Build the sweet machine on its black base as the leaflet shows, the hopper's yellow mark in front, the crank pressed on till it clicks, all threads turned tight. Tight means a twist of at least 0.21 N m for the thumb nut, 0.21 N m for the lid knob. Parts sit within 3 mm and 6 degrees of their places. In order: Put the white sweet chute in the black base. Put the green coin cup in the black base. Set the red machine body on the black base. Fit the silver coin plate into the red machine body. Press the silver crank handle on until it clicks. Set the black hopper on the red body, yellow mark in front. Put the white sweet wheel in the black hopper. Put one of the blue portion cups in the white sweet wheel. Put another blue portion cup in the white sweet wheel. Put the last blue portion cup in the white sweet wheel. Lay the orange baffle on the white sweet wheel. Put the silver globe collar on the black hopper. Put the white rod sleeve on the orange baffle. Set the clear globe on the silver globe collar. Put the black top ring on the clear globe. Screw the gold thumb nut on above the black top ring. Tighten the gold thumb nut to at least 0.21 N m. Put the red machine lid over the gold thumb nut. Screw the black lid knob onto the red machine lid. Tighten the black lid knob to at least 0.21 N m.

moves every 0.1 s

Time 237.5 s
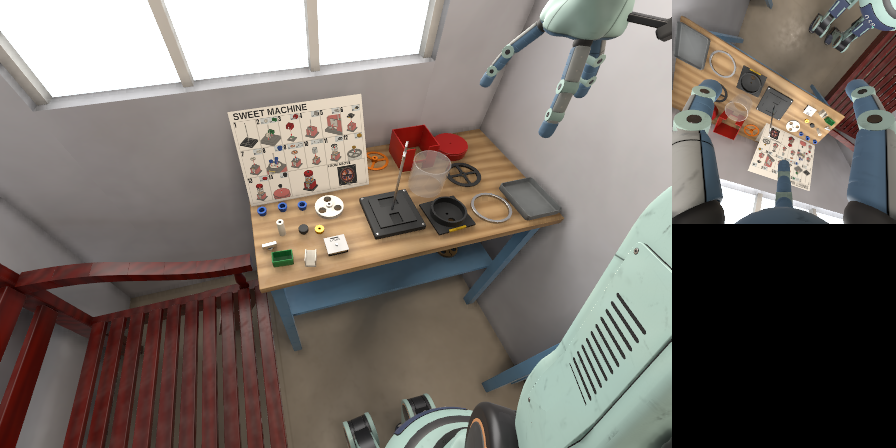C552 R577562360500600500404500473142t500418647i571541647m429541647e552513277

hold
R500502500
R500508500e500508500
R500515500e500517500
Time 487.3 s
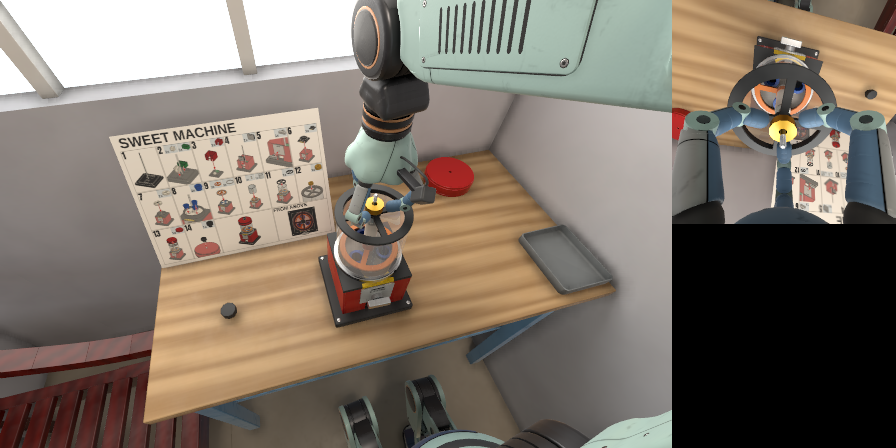C552 R514593330500600500400500497037t500474632i523513633m477513633e549508253

R500500500501445500500
R500500500501444500500
R500500500500444500500
R500500500500444499500
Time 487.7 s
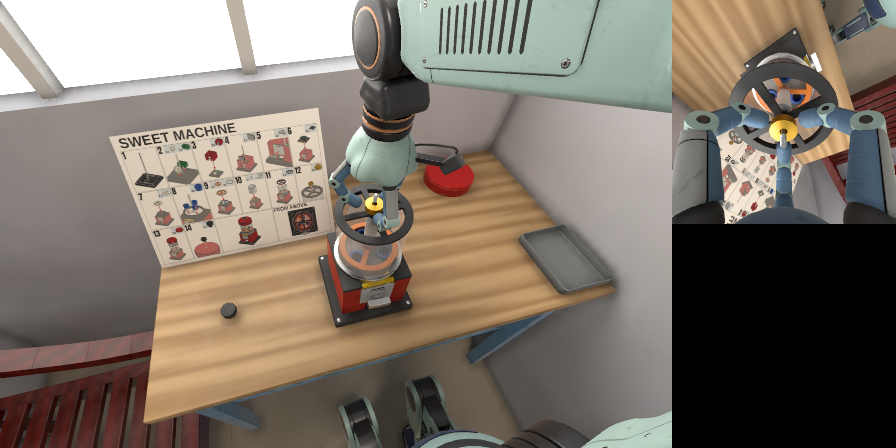C552 R514593330500600500435500424037t500474632i523513633m477513633e549508253

R500500500501444500500t500505501i495497500m505497500
R500500500501444500500
R500500500500448500500
R500500500500467500500t500503500i495497500m505497500
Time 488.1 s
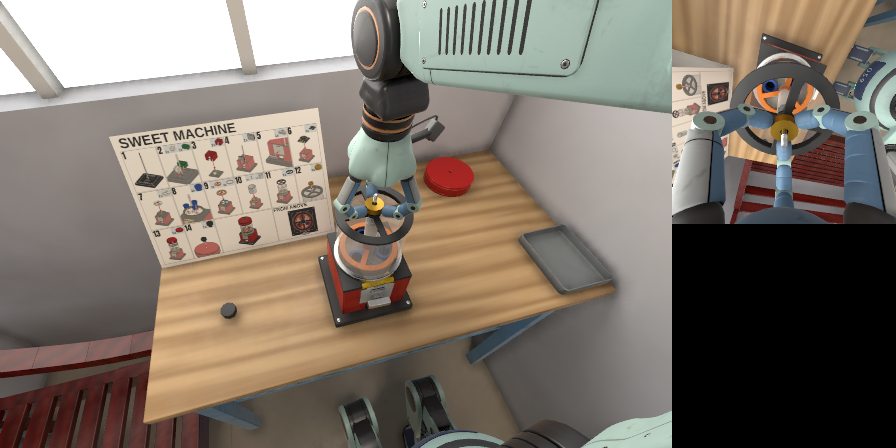C552 R514593330500600500511500401027t500478633i519511633m481511633e549508253

Rt500503500i499499500m505497500
Rt500504499i500499499m501500499
R500500501500500500500t500501498i496497497m503499497
Rt500503497i492495495m507496495
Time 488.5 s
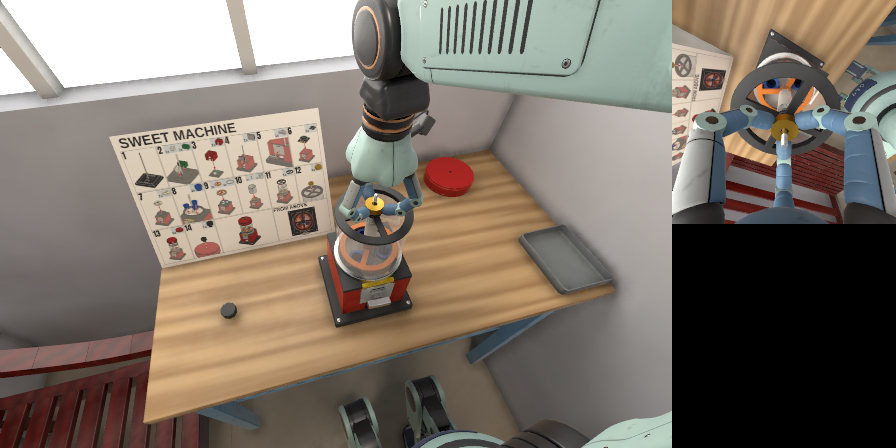C552 R514593330500600500521500402025t500480633i518512633m482510633e549508253

R500500500t500504496i490493494m509495494
R500500500500504500500t500505496i489493493m511494493
R500499501500523500500t500508495i487491491m514493491
R500499501500544500500t500509495i485491490m515492490
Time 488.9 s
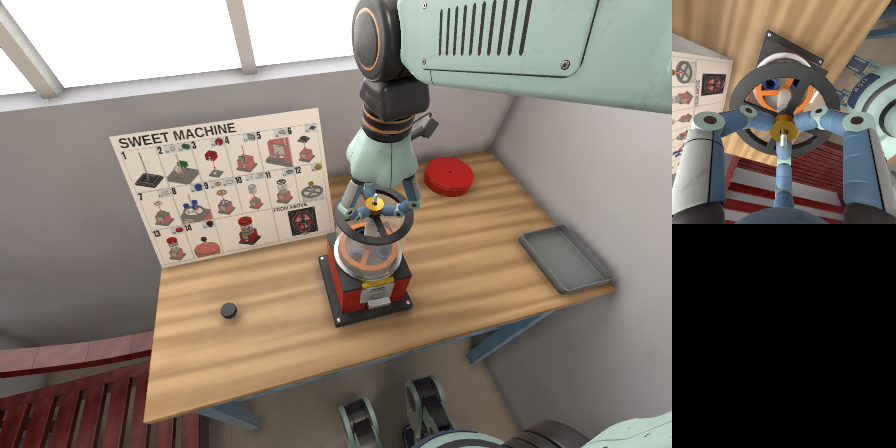C552 R514593330500600500507500400023t500480632i517510632m484510632e549508253

R500499501500554500500
R500499501500556500500
R500499500500557500500
R500499500499557501500
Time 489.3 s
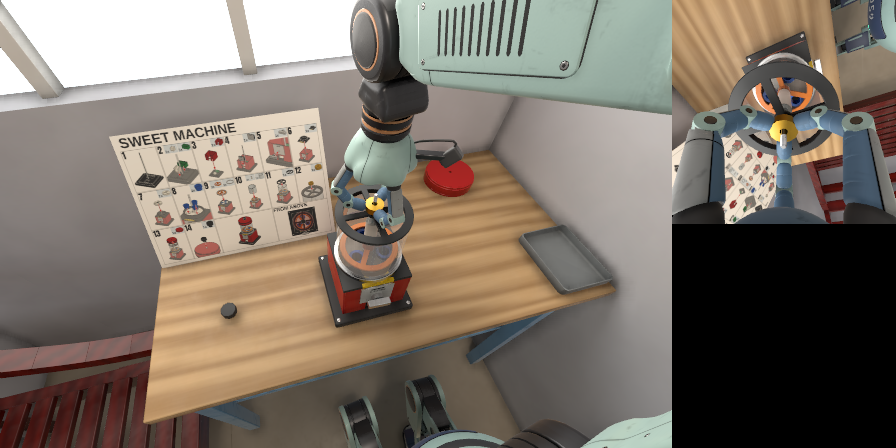C552 R514593330500600501440501420022t500480632i517510632m484510632e549508253

R500499500499556501500
R500499500500556500500
R500499500500556500500
R500499499500556500500
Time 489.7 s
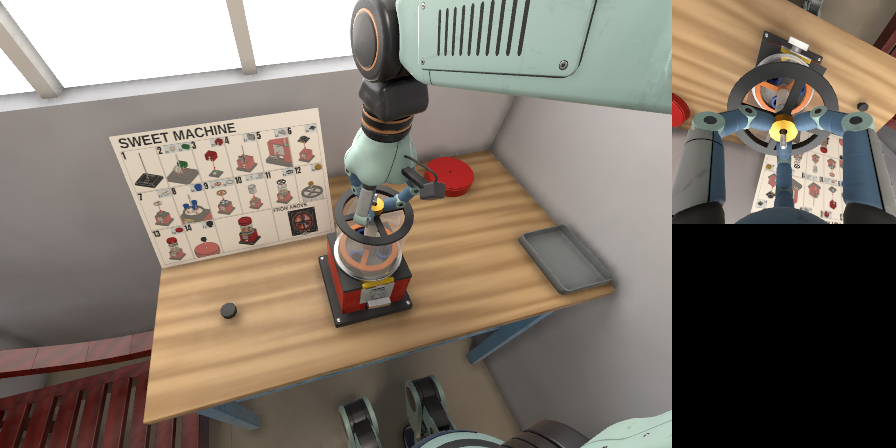C552 R514593330500600500400500501022t500480632i516510632m484509632e549508253

R500499499500556500500
R500499499500556500500
R500499499500556501500m513491490
R499499499500556501500
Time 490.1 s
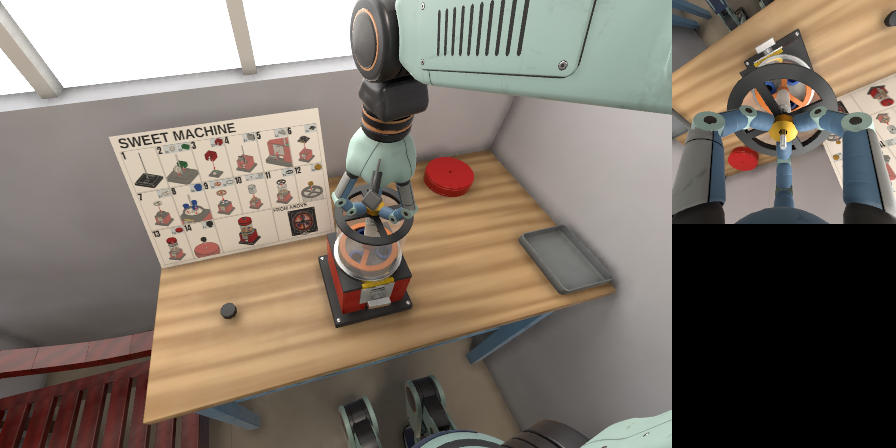C552 R514593330500600501434500575022t500480632i516510632m484509632e549508253

R499499499500556501500
R499498499499556500500
R499498499499555500500
R499499499500556500500
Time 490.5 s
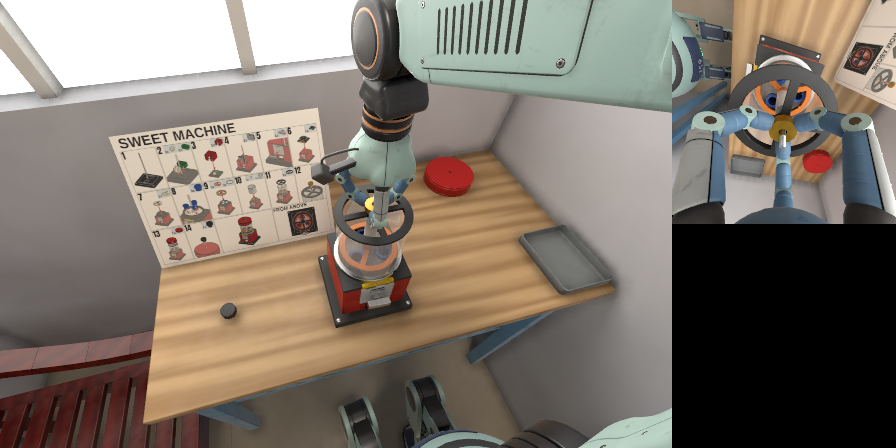C552 R514593330500600500511500599022t500480632i515510632m483509632e549508253

R499499499501556500500
R498498499500556500500
R498498499500556501500
R498499499500556500500t500509494i488490490m515492490
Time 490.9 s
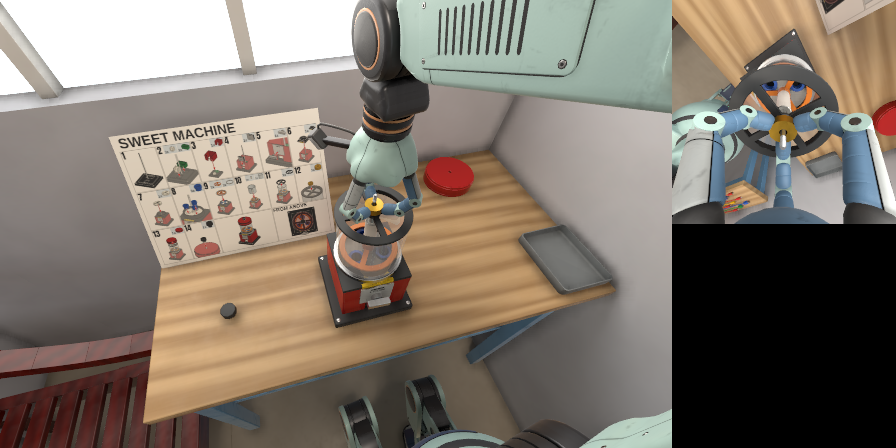C552 R514593330500600500575500567022t500480632i515511632m483509632e549508253

R498498499500556500500
R498498500500556500500
R498498500500556500500
R498498500500556500500t500507496i490492493m511493493
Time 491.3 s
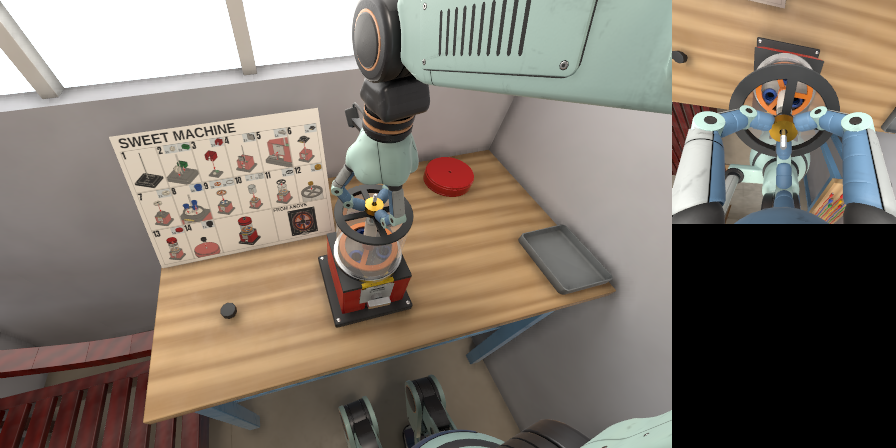C552 R514593330500600500598500479022t500480632i516510633m484509632e549508253

R498498501500556500500t500502499i496497498m504497498
R498498501500552500500t500499500i500501500m499500500
R499499501500532500500t500497500i502502500m497501500
R499500501500509500500t500495499i503502499m496502499
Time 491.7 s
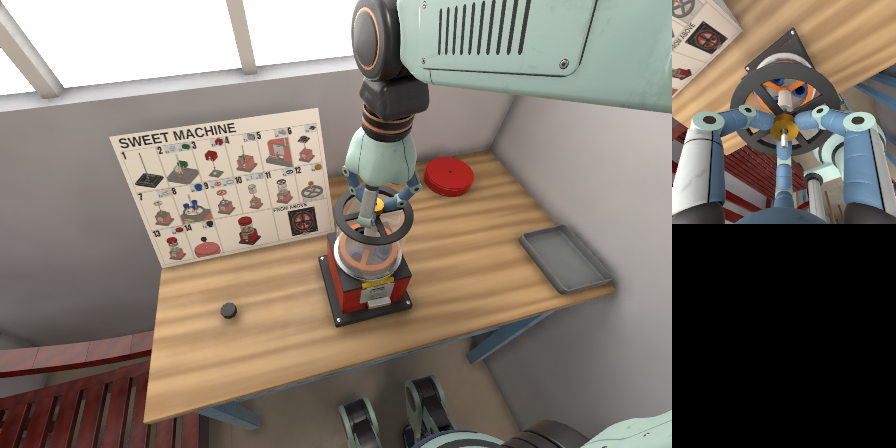C552 R514593330500600500562500422027t500479632i518512634m482511633e549508253

R499501500500479500500t500493500i505503499m494503499
R500501500501456500500t500496501i506502499
R500500500501446500500i503501500m497502501
R500500500500445500500i501500500
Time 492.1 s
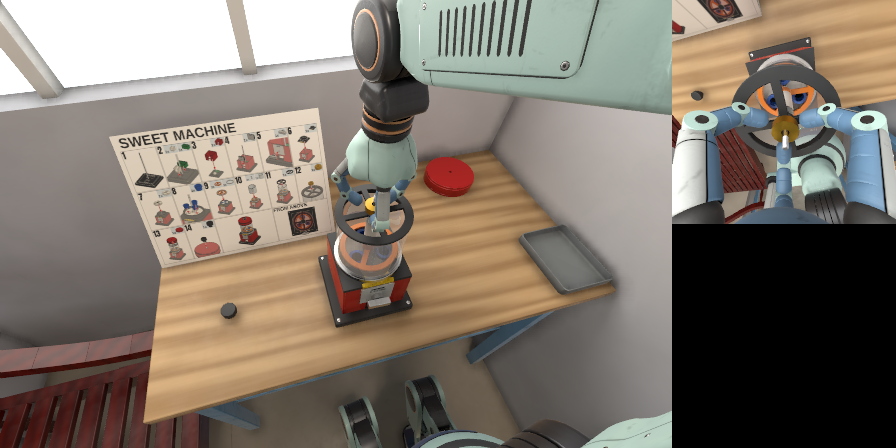C552 R514593330500600501593501462038t500473633i523514633m477513632e549508253

R500500500500443500500
R500500500500444500500m501500500
R500500500500445500500
R500500500500444500500
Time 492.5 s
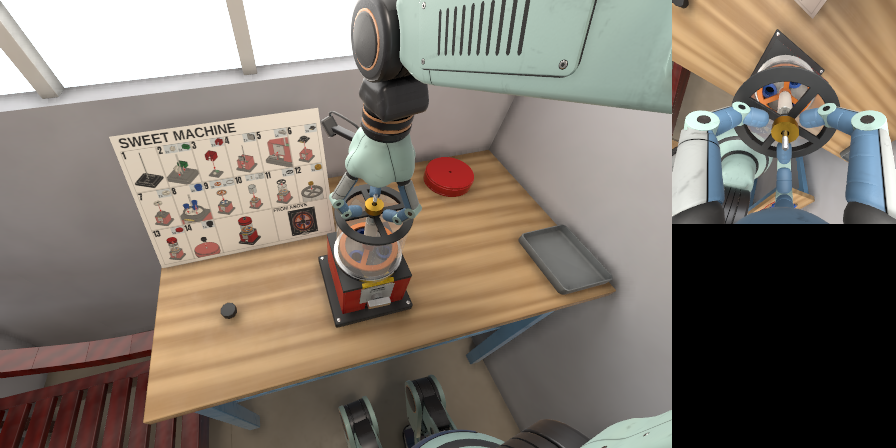C552 R514593330500600500590500543038t500473633i523514633m477514633e549508253

R500500500501444500500
R500500500501444500500
R500500500500444500500
R500500500500444499500
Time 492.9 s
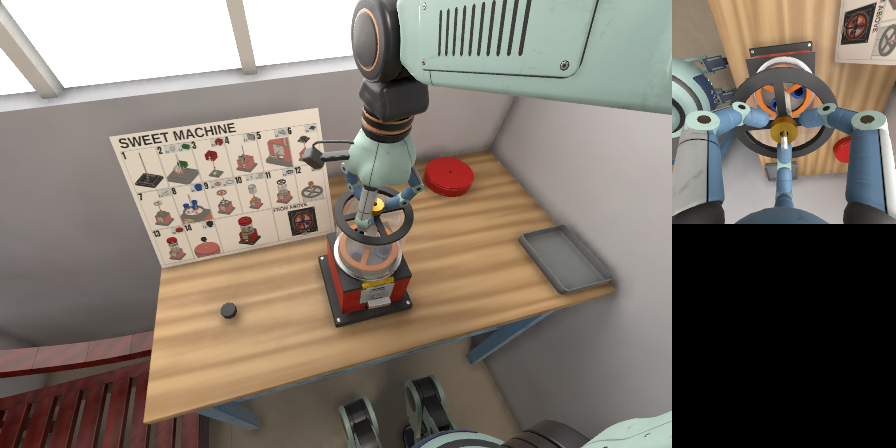C552 R514593330499600500527500596038t500473633i523514633m477514633e549508253

R500500500500445499500
R500500500500445500500
R500500500500444500500
R500500500500444500500
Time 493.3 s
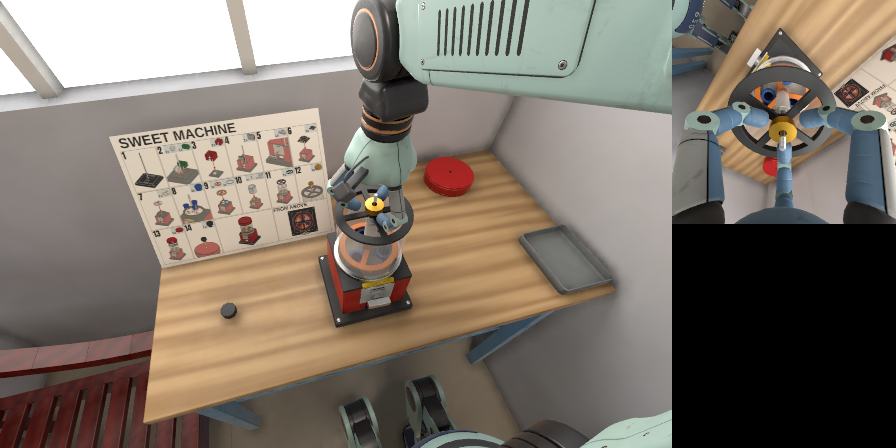C552 R514593330500600500448500585038t500473633i523514633m477514633e549508253

R500500500500444500500
R500500500500444500500
R500500500500445500500
R500500500501444500500
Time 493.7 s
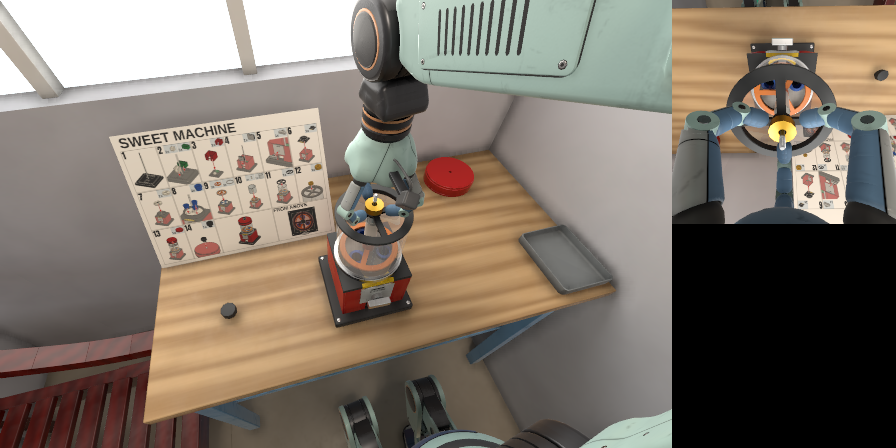C552 R514593330500600500402500519038t500473633i523514633m477514633e549508253

R500500500501444500500
R500500500500445500500
R500500500500445499500
R500500500501444500500
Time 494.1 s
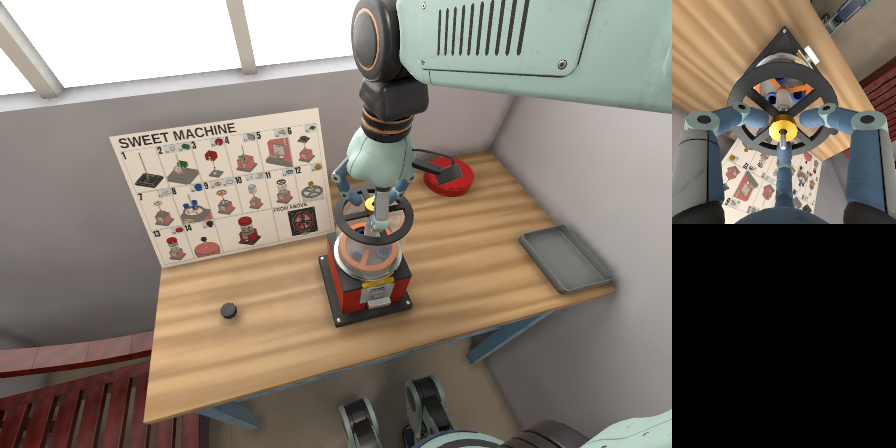C552 R514593330500600500420500440038t500473633i523514633m477514633e549508253

R500500500500444500500
R501500500500444500500t500505500i496497500m505497500
R500500501501444500500
R500499500501448500500i496497500m505497500
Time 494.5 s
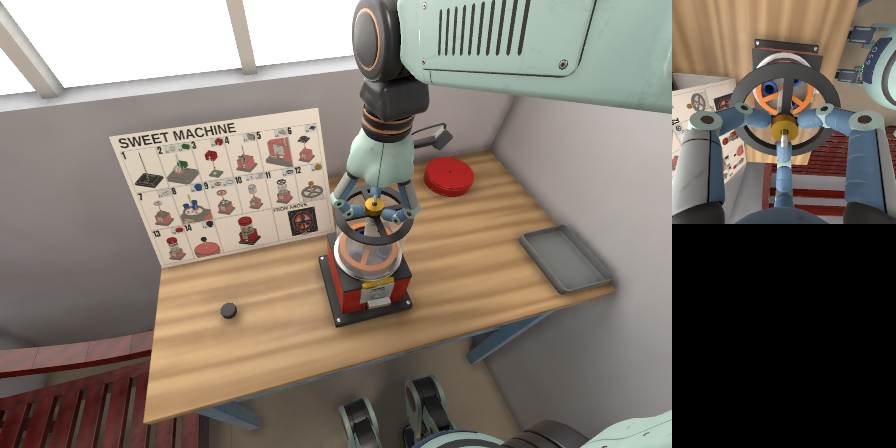C552 R514593330500600500491500400031t500477633i521512633m480512633e549508253

R500500500500467500500t500503500i496498500m505497500
R500500500t500503500i500500499m505497500
Rt500503500m505497500
Rt500501498i496497498m503498497
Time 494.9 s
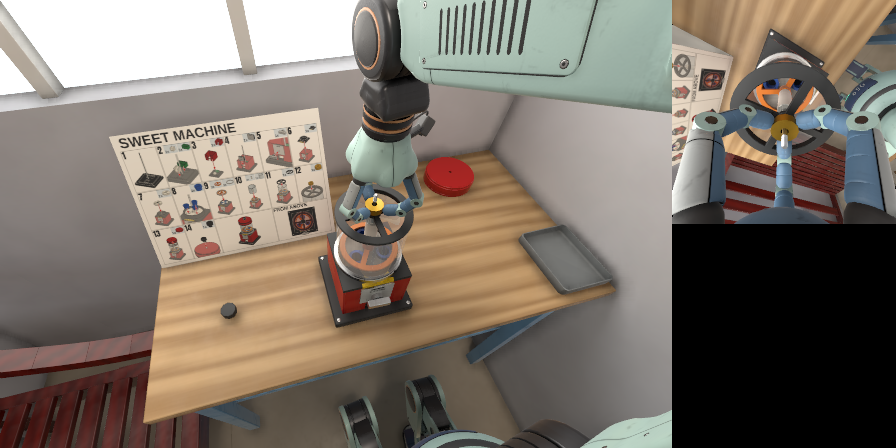C552 R514593330499600500520500402026t500479633i520512633m484510634e549508253

R500500500500504500500t500504496i490494495m508495493
R500500500500523500500t500508494i486491492m512493490
R500500501500544500500i486492492m513492491
R500499501500553500500t500509495i485492491m514491490
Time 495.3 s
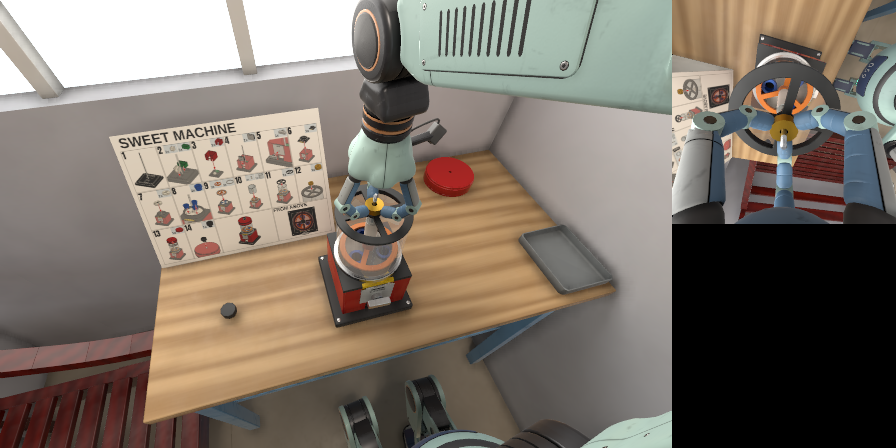C552 R514593330500600500487500401023t500480632i518510632m485510632e549508253

R500499501500555500500t500510493i484491489m515490488
R500499501500556500500t500512493i482491488m516489487
R500499500499556500500
R500499500499557500500
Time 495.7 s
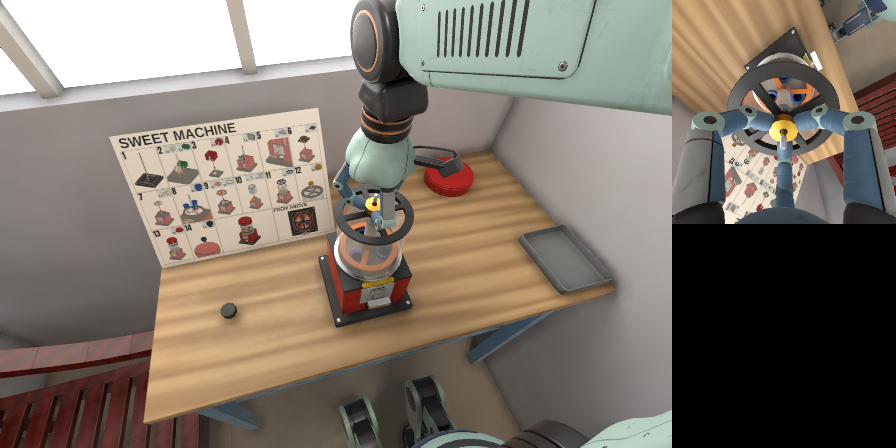C552 R514593330500600500418500443022t500480632i517510632m485509632e549508253

R500499500500556500500i483491488
R500499500500556500500
R500499499500555501500
R500499499500555501500
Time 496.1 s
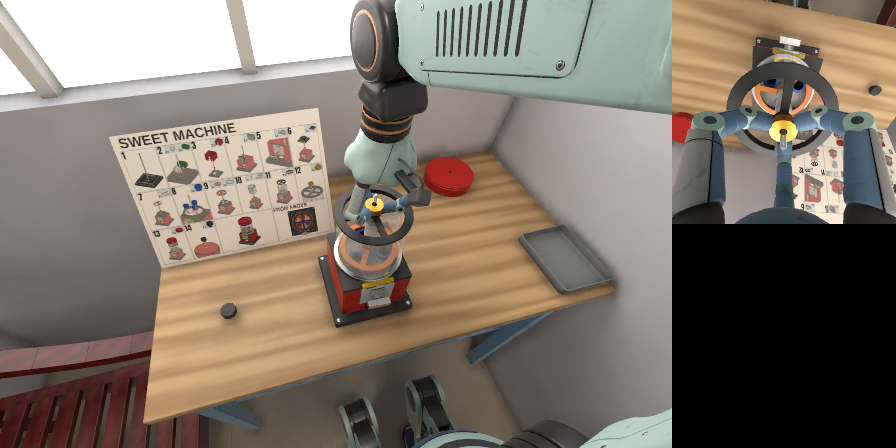C552 R514593330500600500403500523022t500480632i517510632m485509632e549508253

R500499499500556500500
R500499499499556500500
R499499499500555501500
R499499499500556500500
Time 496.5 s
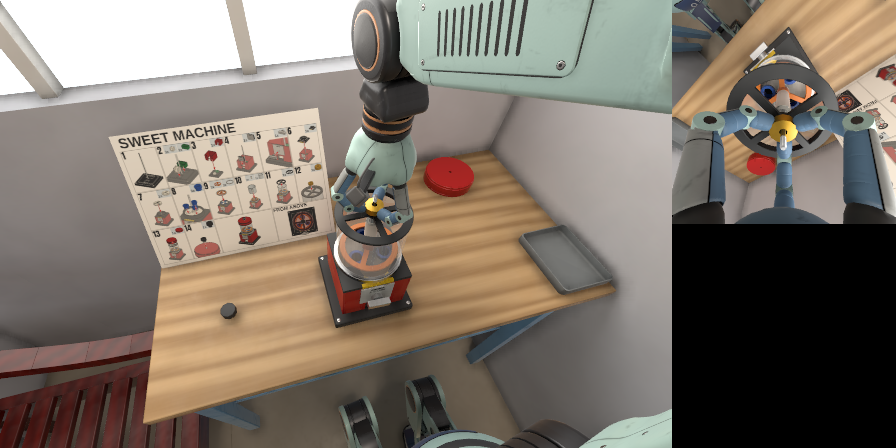C552 R514594330500600500451500587022t500480632i517510632m485509632e549508253

R499498499500557500500
R499498499500556500500
R498499499500556501500
R498499499500556501500
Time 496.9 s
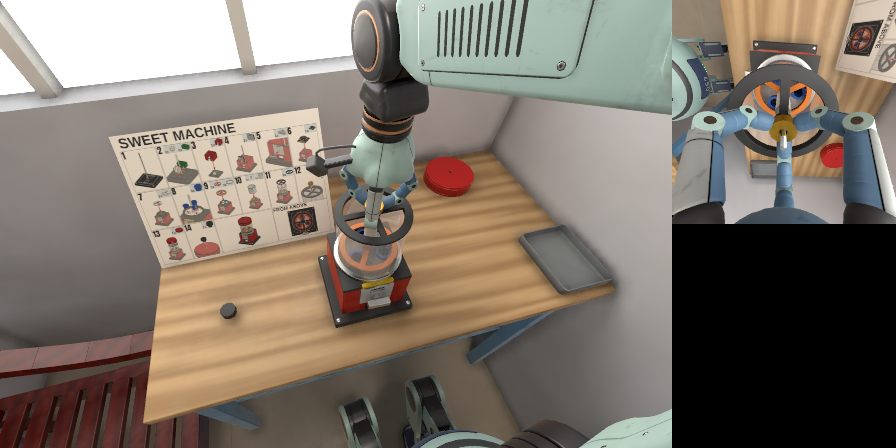C552 R514594330500600500532500595022t500480632i516510632m485509632e549508253

R498498499500556500500
R498498499500555500500
R498498500500556500500
R498498500500557500500i485489488m516488486
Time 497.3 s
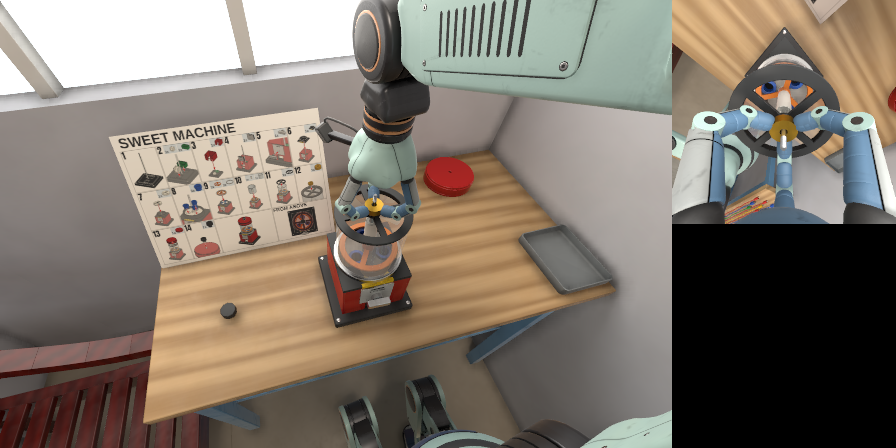C552 R514594330500600500592500540022t500480632i517510632m485509632e549508253

R498498500500556500500
R498498500500556500500
R498498501500556500500t500509494i488492491m513491490
R498498501500555500500t500503498i495497497m505497497
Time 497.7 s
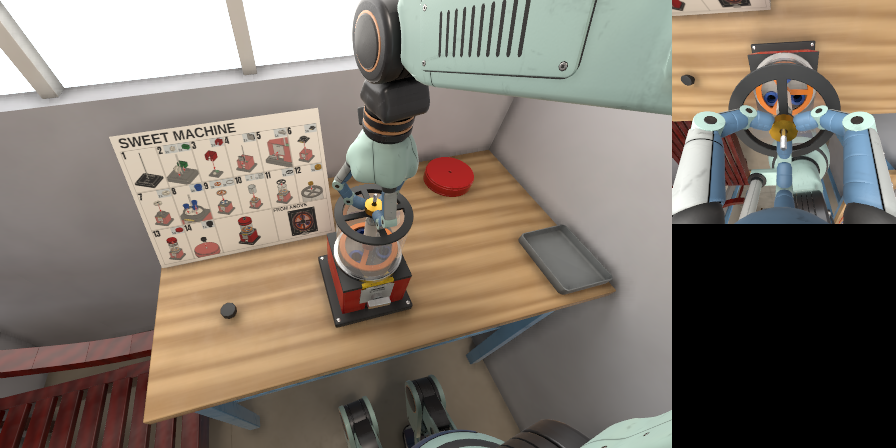C552 R514594330500600500591500458022t500480632i517510632m485509632e549508253

R498498501500548500500t500499500i500501500m499500500
R499498501501509500500t500497500i502501500m497501500
R499499501501468500500t500495500i503502500m496501500
R499500500500448500500t500493500i505502499m493503499
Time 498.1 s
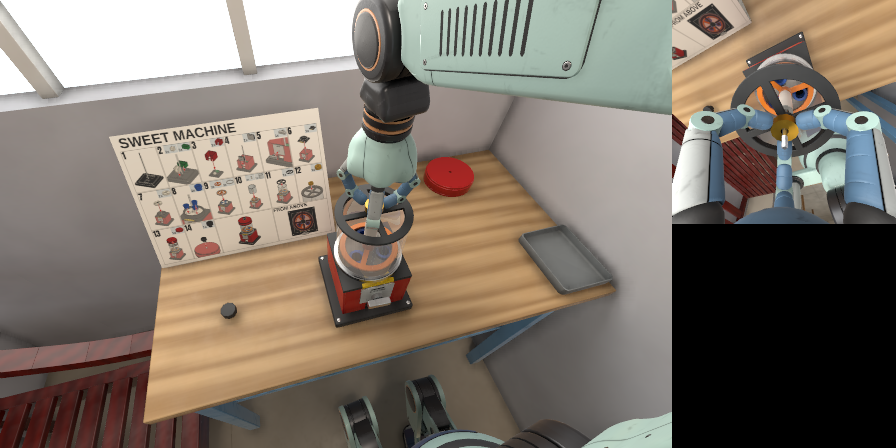C552 R514593330500600501583501444029t500477632i520512633m482511633e549508252

R500500500500444499500t500496500
R500500500500444500500i502501500m496502500
R500500500500445500500
R500500500500444500500
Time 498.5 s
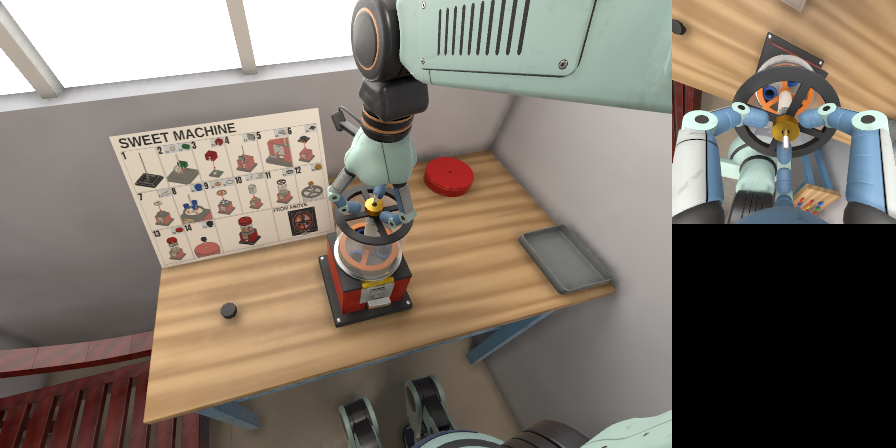C552 R514593330500600500597500524038t500473632i523514632m477514632e549508253

R500500500500444500500
R500500500500444500500
R500500500501445500500
R500500500501445500500
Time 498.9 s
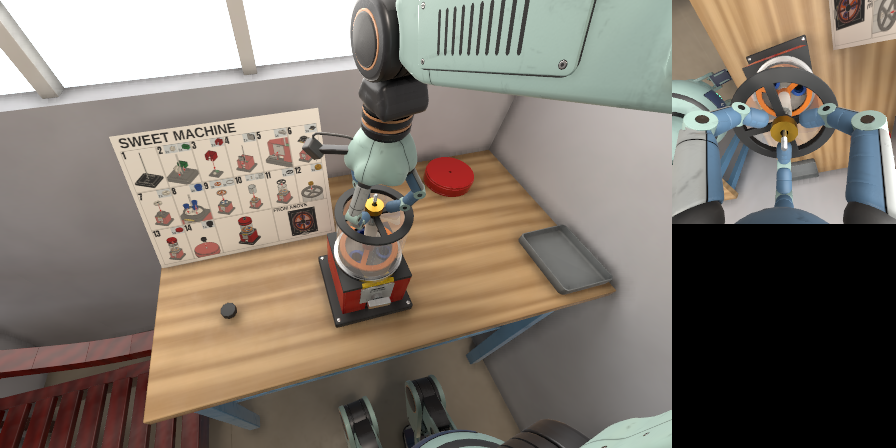C552 R514593330500600500547500588038t500473632i523514632m477514633e549508253

R500500500500445500500
R500500500500444500500
R500500501500444500500
R501500500500445499500
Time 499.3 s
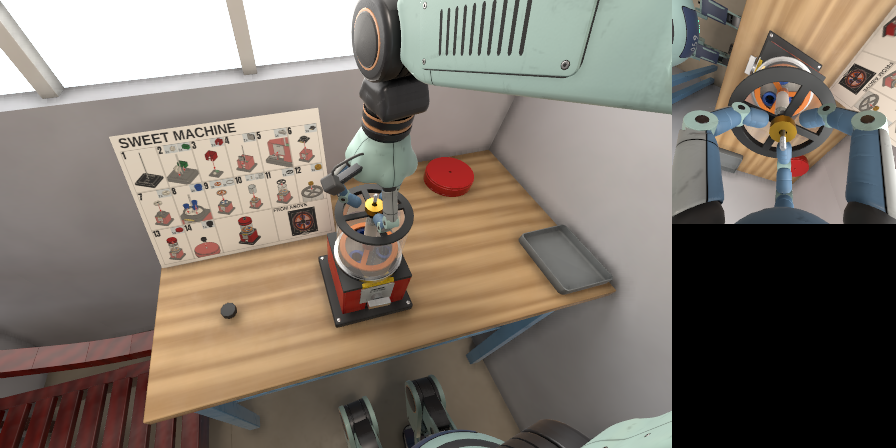C552 R514593330499600500467500594038t500473632i523514632m477514633e549508253

R500500500500444499500
R500500500500444500500
R500500500500445500500
R500500500501445500500
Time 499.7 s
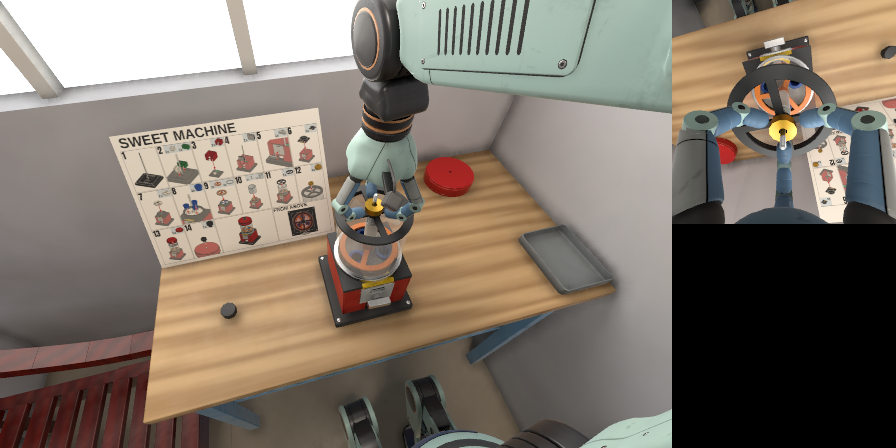C552 R514593330500600500408500539038t500473632i523514632m477514633e549508253

R500500500501444500500
R500500500500444500500
R500500500500444500500
R500500500500445500500
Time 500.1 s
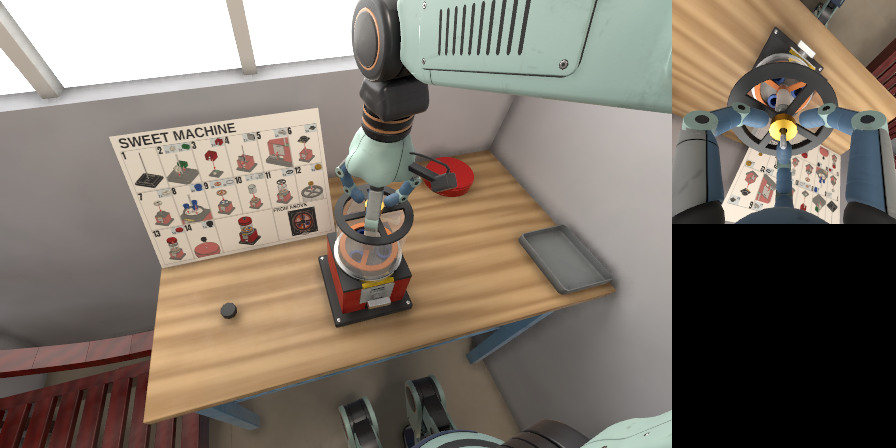C552 R514593330499600500410500457038t500473632i523514632m477514633e549508253

R500500500501445499500
R500500500501444499500
R500500500500444500500t500506500i496498500m504497500
R500500500500445500500
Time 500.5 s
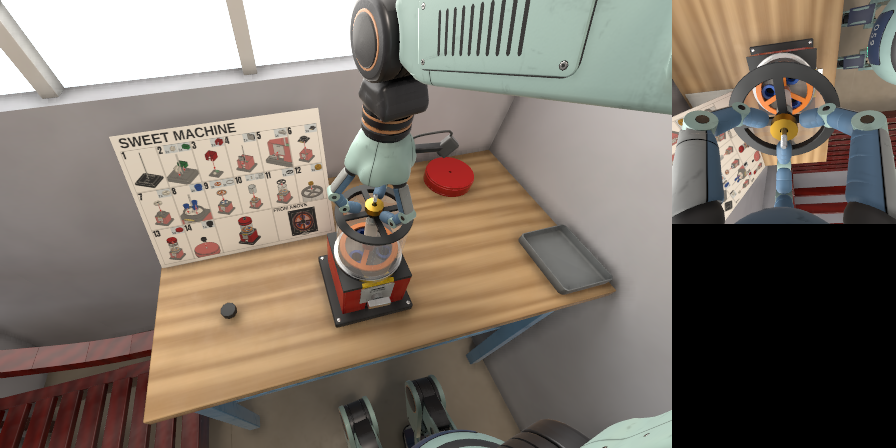C552 R514593330500600500461500408038t500473632i523514632m477514633e549508253

R500500500500449500500i496498500m504497500
R500500500500467500500t500503500i496497500m504498500
R500500500500488500500t500498500i501500500m504498500
Ri501500500m504498500
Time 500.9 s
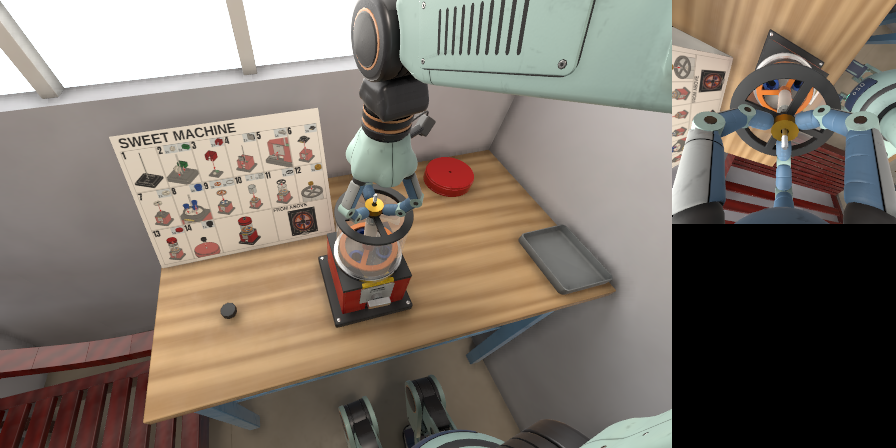C552 R514593330500600500520500402027t500478632i519511633m482510633e549508253

Rt500499500i499499500m501500500
R500500500500504500500t500505498i492495496m506497496
R500500500500523500500t500510495i486492491m512493491
R500500500500544500500t500512494i484491489m515491489
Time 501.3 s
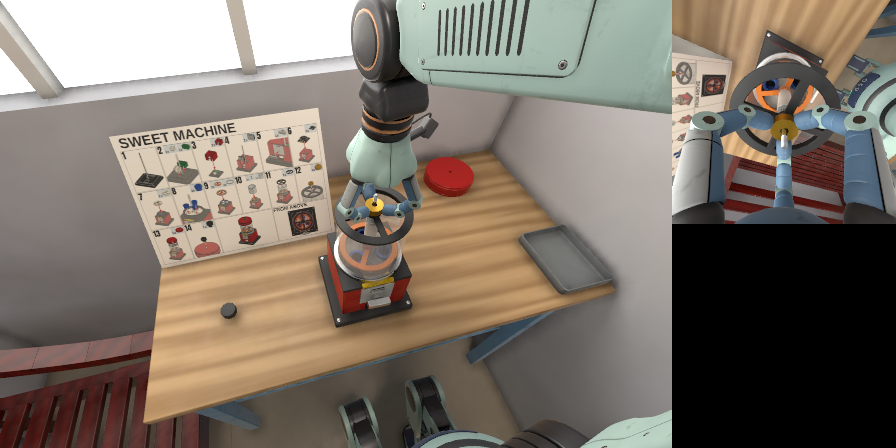C552 R514593330500600500506500400024t500479632i518510632m484509632e549508253

R500499500500554500500t500511494i483491489m515491489
R500499500500556500500t500512493i481490487m517490487
R500499500500556500500t500514491i479489485m519489485
R500499500500556500500t500515490i479489483m520489483
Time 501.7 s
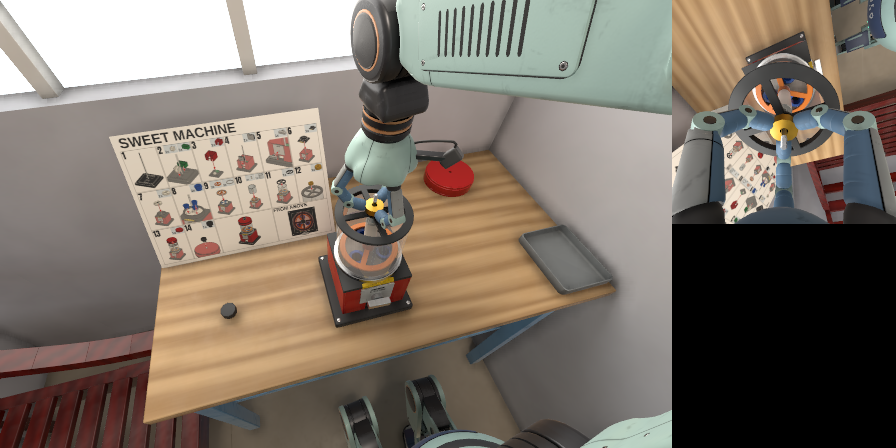C552 R514593330500600500432500427023t500480632i518510632m484509632e549508253

R500499500500556501500
R500499500500556501500
R499499499499556500500
R499499499499556500500
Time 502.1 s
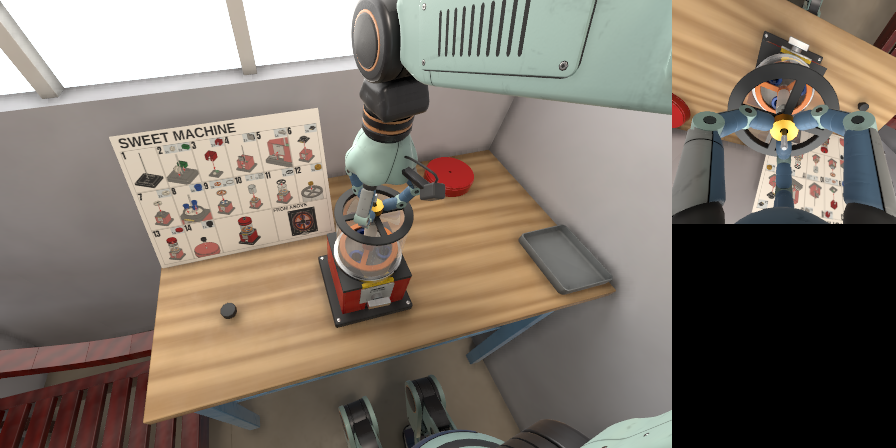C552 R514593330500600500400500502023t500480632i518510632m484509632e549508253

R499499499500556500500
R499499499500556500500
R499499499500556501500
R499499499500556501500
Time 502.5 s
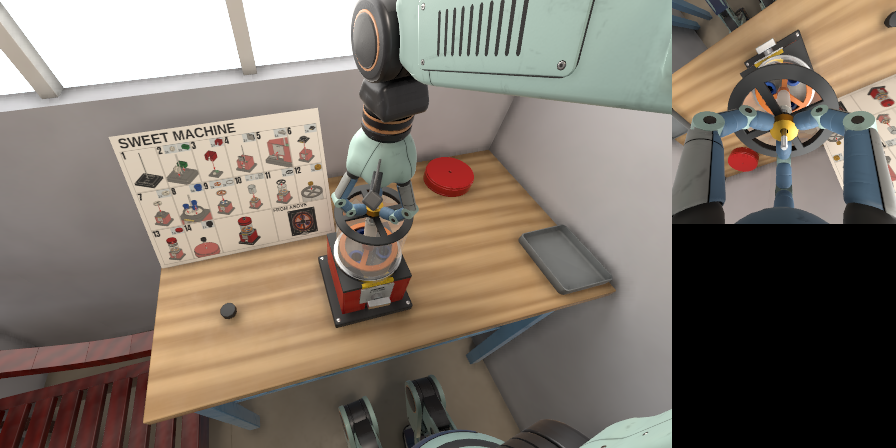C552 R514593330500600500434500575023t500480632i518510632m484509632e549508253

R498499499500556500500
R498499500500556500500
R498499500500556500500
R498499500500556501500
